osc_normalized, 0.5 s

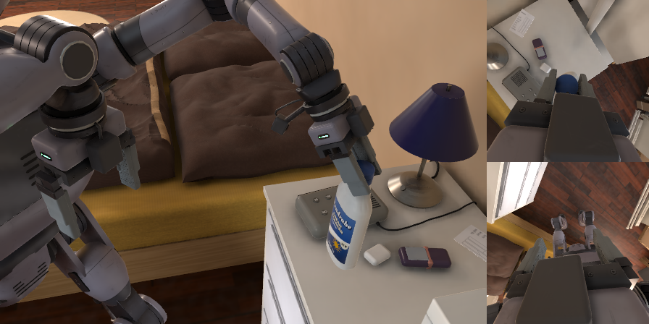R 342 12 332, 0 0 -100, 0 -100 0, 94. L 596 309 274, 56 3 -83, 4 -100 -1, 43. Camera 719 -228 734, -42 65 -64, 84 55 0

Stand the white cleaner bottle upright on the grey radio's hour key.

[0.000, 0.000, 0.000, 0.000, 0.000, 0.000, -1.00, -0.476, 0.498, -0.032, -0.009, 0.005, 0.054, 0.29]
